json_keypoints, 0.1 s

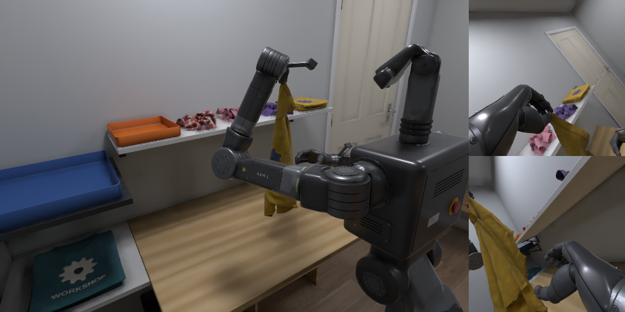R 475 -129 1036, -18 97 -14, 88 23 41, 55, tips 15 12 124, 21 82 125, 4 82 125, -13 82 121, -27 84 109. L 414 62 1409, 49 -50 -71, -50 51 -70, 0, tips 14 -47 121, 22 -58 126, 5 -53 124, -12 -51 122, -27 -53 109. Base. Camera -305 694 1493, 81 -47 -35, -52 -85 -5
{"right": {"points": [496.5, -246.1, 1053.7, 441.5, -137.8, 1020.9, 507.8, -120.9, 1051.6], "thumb": [15.1, 11.9, 124.2], "index": [20.8, 82.1, 125.0], "middle": [3.7, 81.6, 125.1], "ring": [-12.7, 82.3, 121.4], "little": [-27.2, 84.4, 109.2]}, "left": {"points": [354.7, 121.6, 1494.4, 409.1, 67.1, 1401.8, 419.1, 57.0, 1415.8], "thumb": [14.3, -47.0, 121.4], "index": [21.5, -57.5, 125.9], "middle": [4.7, -53.2, 123.9], "ring": [-12.4, -51.0, 121.7], "little": [-27.2, -52.6, 109.2]}, "base": [0.0, 0.0, 0.000]}

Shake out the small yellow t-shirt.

{"right": {"points": [508.3, -230.3, 1035.8, 445.2, -123.4, 1015.9, 514.3, -104.8, 1039.1], "thumb": [15.3, 11.7, 124.2], "index": [20.7, 82.1, 125.0], "middle": [3.7, 81.5, 125.1], "ring": [-12.7, 82.1, 121.4], "little": [-27.2, 85.0, 109.2]}, "left": {"points": [354.6, 121.7, 1494.3, 409.0, 67.2, 1401.7, 419.1, 57.1, 1415.8], "thumb": [17.6, -59.0, 116.1], "index": [20.2, -44.4, 120.9], "middle": [4.8, -51.2, 122.8], "ring": [-12.4, -50.9, 121.7], "little": [-27.1, -52.6, 109.2]}, "base": [0.0, 0.2, 0.000]}
